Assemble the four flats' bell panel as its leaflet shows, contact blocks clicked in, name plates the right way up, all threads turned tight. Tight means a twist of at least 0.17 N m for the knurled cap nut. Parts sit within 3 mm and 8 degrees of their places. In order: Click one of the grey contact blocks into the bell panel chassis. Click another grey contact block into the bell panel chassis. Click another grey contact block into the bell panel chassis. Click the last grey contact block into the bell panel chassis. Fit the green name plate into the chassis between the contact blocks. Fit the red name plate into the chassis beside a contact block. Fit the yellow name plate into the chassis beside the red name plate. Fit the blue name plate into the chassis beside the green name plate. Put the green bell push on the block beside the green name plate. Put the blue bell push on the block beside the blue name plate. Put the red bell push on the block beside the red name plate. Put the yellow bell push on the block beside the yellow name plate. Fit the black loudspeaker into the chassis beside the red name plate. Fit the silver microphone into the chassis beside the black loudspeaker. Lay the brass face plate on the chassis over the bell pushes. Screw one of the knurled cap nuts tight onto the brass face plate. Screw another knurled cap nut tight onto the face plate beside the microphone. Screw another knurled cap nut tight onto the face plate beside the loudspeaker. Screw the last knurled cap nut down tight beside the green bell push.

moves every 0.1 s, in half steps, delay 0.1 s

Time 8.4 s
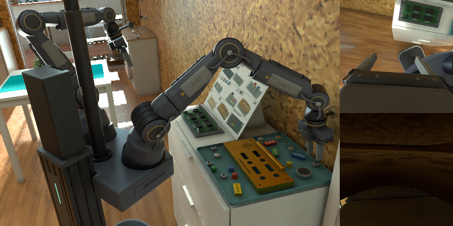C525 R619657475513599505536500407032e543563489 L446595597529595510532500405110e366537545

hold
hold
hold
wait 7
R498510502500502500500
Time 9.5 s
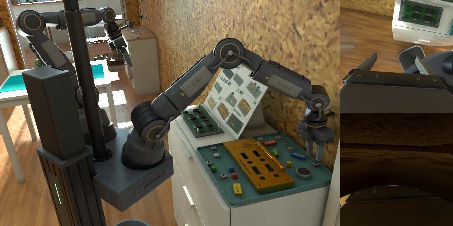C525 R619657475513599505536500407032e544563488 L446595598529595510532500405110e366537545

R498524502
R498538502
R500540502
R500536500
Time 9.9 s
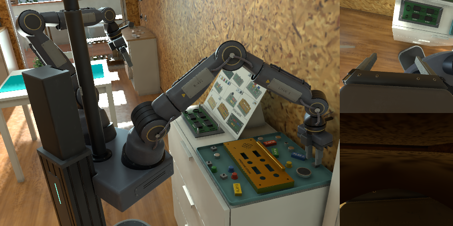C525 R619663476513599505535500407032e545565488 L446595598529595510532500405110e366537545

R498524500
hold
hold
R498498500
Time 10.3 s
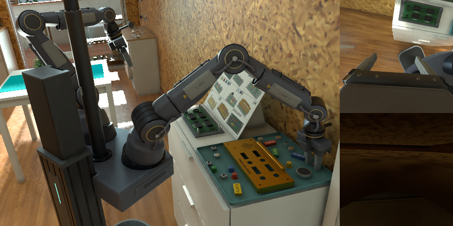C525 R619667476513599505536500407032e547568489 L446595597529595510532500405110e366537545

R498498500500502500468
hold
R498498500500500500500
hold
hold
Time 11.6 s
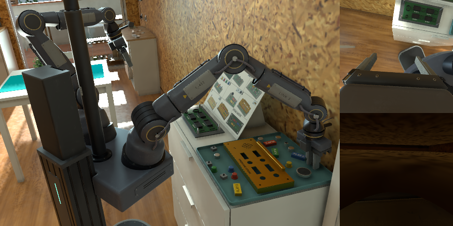C525 R619666476513599505535500406019e547567489 L446595597529595510532500405110e366537545

R465428520500476500500
R437444538500466500500
R414472554500462500500
R405492561500462500500
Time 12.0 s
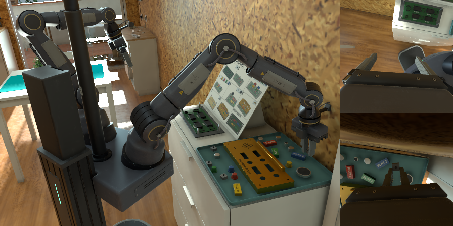C525 R613654480512599507549500413019e539557489 L446595597529595510532500405110e366537545

R403496565500462500500
R403498565500462502500
R403498567500460502500
R407498569500460500500e452468499
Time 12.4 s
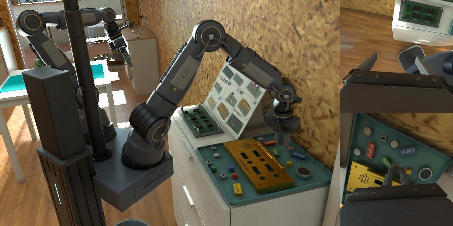C525 R594654493510599510570500429019e527546487 L446595598529595510532500405110e366537545

R409498570500462500500
R411500570500464502500
R410498576500462502500
R416498578500462500500
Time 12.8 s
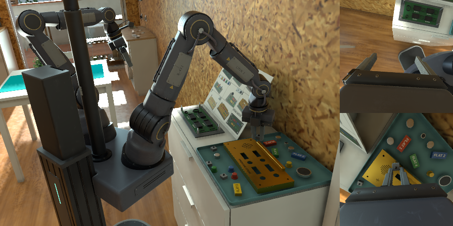C525 R575654507507599512587500450019e517540487 L446595598529595510532500405110e366537545

R420498580500462500500
R424500583502462500500
R428500587502462502500
R433498593500462500500e485500539
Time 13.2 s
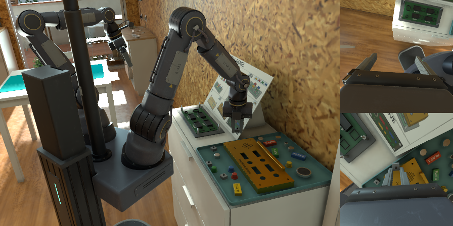C525 R559654524504599513597500476019e512537488 L446595598529595510532500405110e366537545

R439498594500464500500e485504547
R441500594502462500500e488508549
R444506588502464500500e495512548
R455522569500468500500
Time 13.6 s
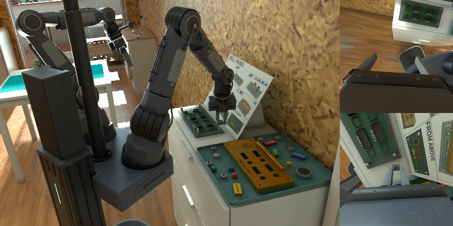C525 R545654544500599514600500503019e509538497 L446595598529595510532500405110e366537545

R468536550500474500500
R484538525502482502500
R495526508502490500500
R498514498
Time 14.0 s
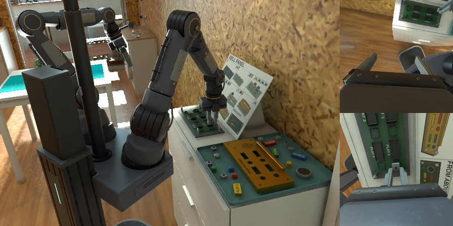C525 R539660555497599513598500522019e510542506 L446595598529595510532500405110e366537545

hold
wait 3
R500498498
R502498496
hold
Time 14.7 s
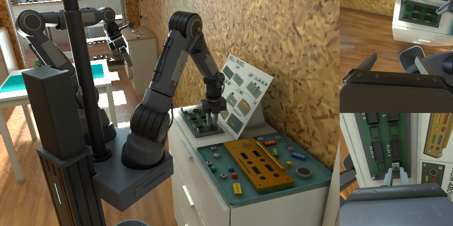C525 R538662555497599513597500523019e511543507 L446595598529595510532500405110e366537545

hold
hold
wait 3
R500508498
R502516498
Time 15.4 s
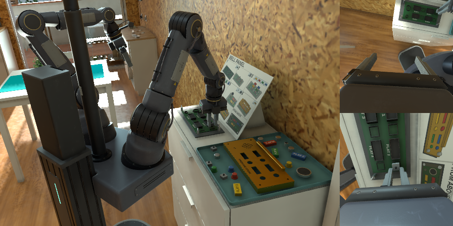C525 R539662555497599513597500523019e512543507 L446595598529595510532500405110e366537545

R502518500
R500512500
R498508500
R498506498
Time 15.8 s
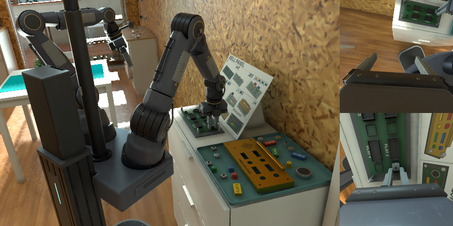C525 R539665555497599513597500523019e513544509 L446595598529595510532500405110e366537545

hold
hold
R500500498500500500510
R500498498500500500508
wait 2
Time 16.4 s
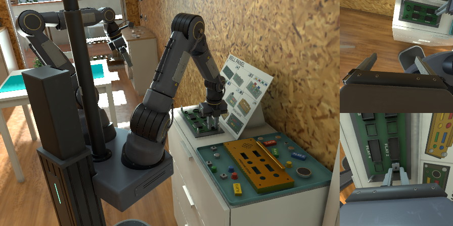C525 R539665555497599514597500523019e514544509 L446595598529595510532500405110e366537545

hold
hold
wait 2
R498498504492500497500
R495496510484500497500
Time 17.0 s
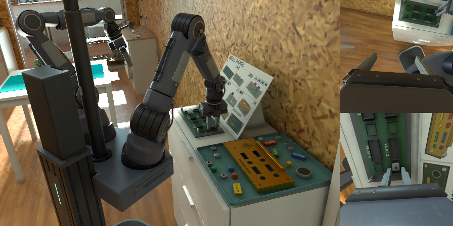C525 R539665555497599514597500523027e513544509 L446595598529595510532500405110e366537545

R495498514480500497500
R497500512482500495500
hold
R498500502496500498500
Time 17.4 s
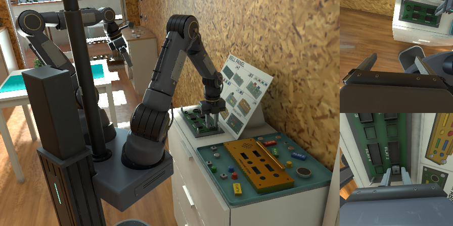C525 R539665557499600502597500523027e509546517 L446595598529595510532500405110e366537545

hold
R500500498500500500473
hold
hold
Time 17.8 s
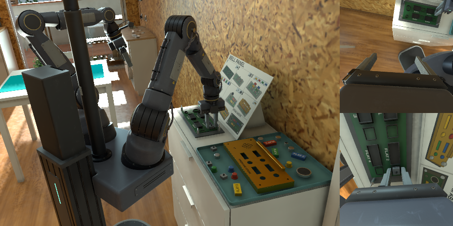C525 R539665558500600500597500523027e508546518 L446595598529595510532500405110e366537545

hold
hold
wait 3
R500504498
R500510498
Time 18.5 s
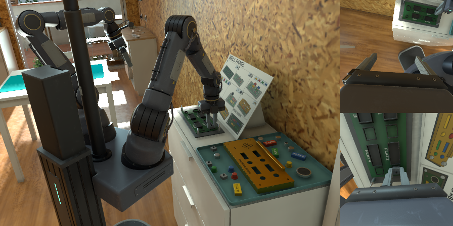C525 R539665557500600500597500523019e508546518 L446595598529595510532500405110e366537545

R500514498
R500518498
hold
hold
hold
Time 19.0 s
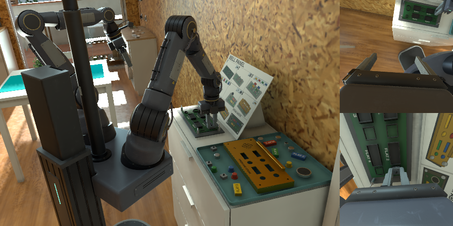C525 R538666557500600500597500523019e508547518 L446595598529595510532500405110e366537545

R500512500
R500506500
R500500500
R500496500
hold
